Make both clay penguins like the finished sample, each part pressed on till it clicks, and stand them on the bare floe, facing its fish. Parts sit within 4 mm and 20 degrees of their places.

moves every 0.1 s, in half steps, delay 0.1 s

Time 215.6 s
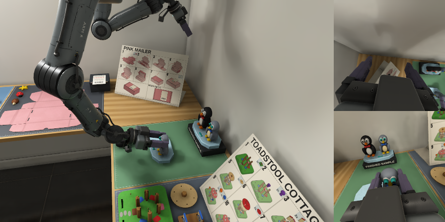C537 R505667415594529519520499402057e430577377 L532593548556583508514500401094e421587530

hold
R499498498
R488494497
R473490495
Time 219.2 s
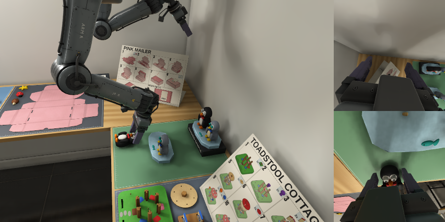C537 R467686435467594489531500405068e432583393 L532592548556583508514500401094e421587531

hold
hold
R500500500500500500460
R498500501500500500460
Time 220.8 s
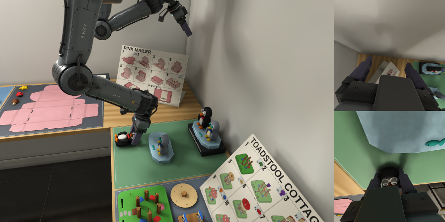C537 R466688435467594490530500405051e432583393 L532592548556583508514500401094e421587530

R506446499505500473500
R514440498507502463500
R528444502510502456500
R536448505512502455500
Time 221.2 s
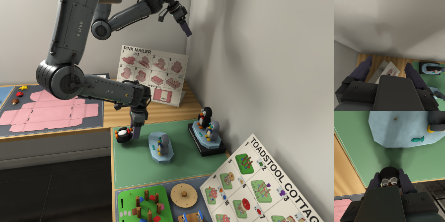C537 R470675436494600495529497404051e434575371 L532592548556583508514500401094e421587530

R538456502512502455500
R542462500512502455500
R549464497511504453500
R558464497513504448500
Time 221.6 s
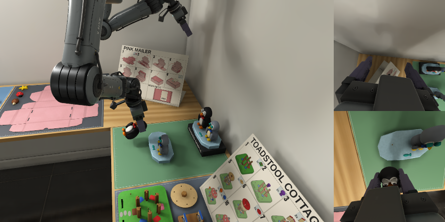C537 R480666436528596505526497403051e451570358 L532592548556583508514500401094e421587530

R564464499512504441500
R566466500513504439500
R561470502514502436500
R554476501516502435500
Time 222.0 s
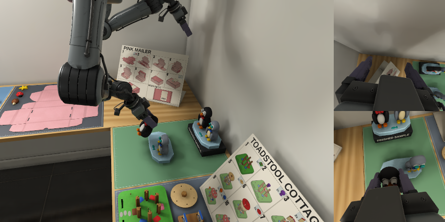C537 R494659436567573514523497403051e450572361 L532592548556583508514500401094e421587530

R541482503516502440500
R526490503516502448500e453524551
R512494503513502461500e445518548
R502498499507500477500e461512534
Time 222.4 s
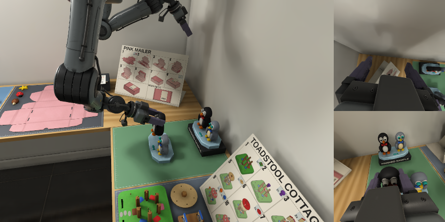C537 R500656436590539519521500402051e441577371 L532592548556583508514500401094e421587530

R500500500503500488500
hold
hold
hold
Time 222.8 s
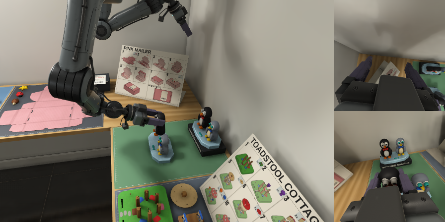C537 R500656436592534520521500402051e439578373 L532592548556583508514500401094e421587530

hold
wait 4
R502514499e487502510
R502526499e479504521
R498522501e486506518
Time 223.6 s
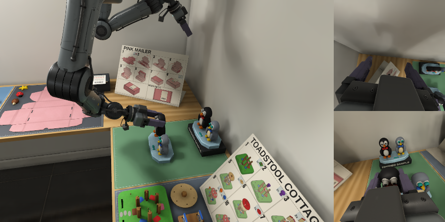C537 R500659436592534520521500402051e437578376 L532592548556583508514500401094e421587530

R499514498
R501508497
R500506500
hold
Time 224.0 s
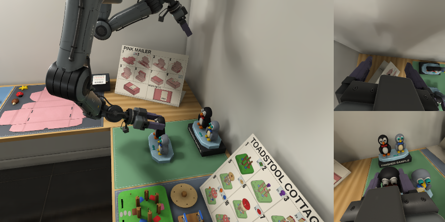C537 R500661436592534520521500402051e436579377 L532592548556583508514500401094e421587530

R500504500
hold
hold
hold
R500506500
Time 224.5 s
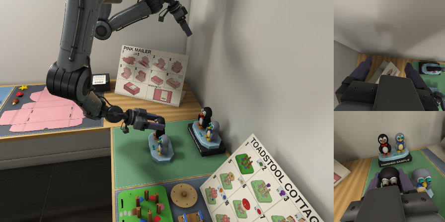C537 R500661436592534520521500402051e436579378 L532592548556583508514500401094e421587530

R500512500
R500514500
R500512500
R500508500
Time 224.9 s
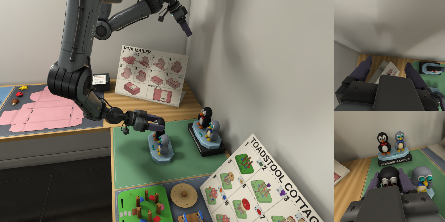C537 R500664436592534520521500402051e436580380 L532592548556583508514500401094e421587530

R500506500
hold
hold
R500504500501500502512
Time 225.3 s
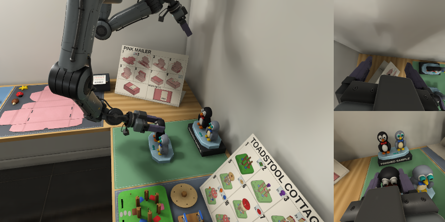C537 R500664436592534520521500402051e436580381 L532592548556583508514500401094e421587530

hold
hold
hold
hold
hold
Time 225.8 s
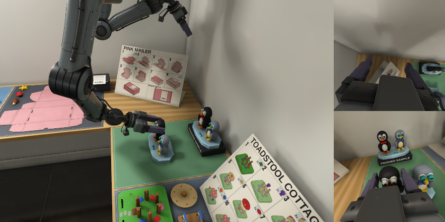C537 R500665436592534520521501402063e436581381 L532592548556583508514500401094e421587530

R497498499
R486494498
R473490495
R458482491e468484488
R448474489500500500531e459478484
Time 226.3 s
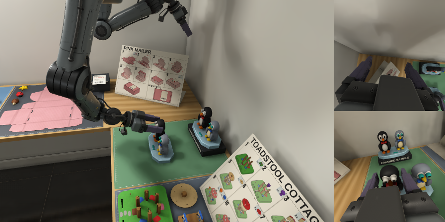C537 R497664435592534520521501402063e434580380 L532592548556583508514500401094e421587530

R451466490e466478479
R461460492e468476475
R463454493499500498500e463472473
R462452494e461468474
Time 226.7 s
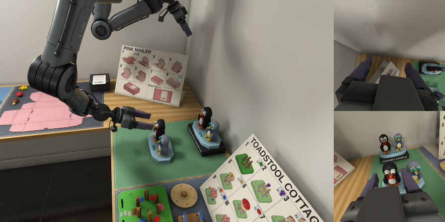C537 R486655433592534520521501402080e424573373 L532592548556583508514500401094e421587530

R470462492e469472481
R482476495e478480491
R493490499
hold
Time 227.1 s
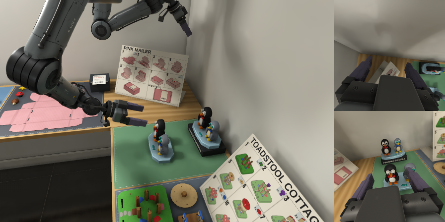C537 R480648432592534520521500402094e419568370 L532592548556583508514500401094e421587530

R500500500
hold
hold
hold
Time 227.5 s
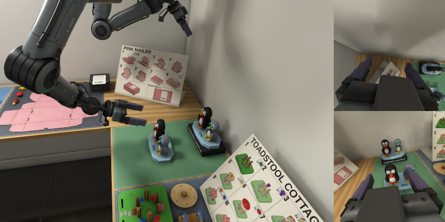C537 R480648432592534520521500402094e419568370 L532592548556583508514500401094e421587530

hold
hold
hold
hold
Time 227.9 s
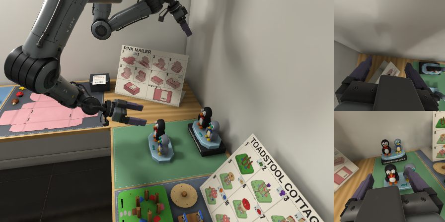C537 R480648432592534520521500402094e419568370 L532592548556583508514500401094e421587530

done
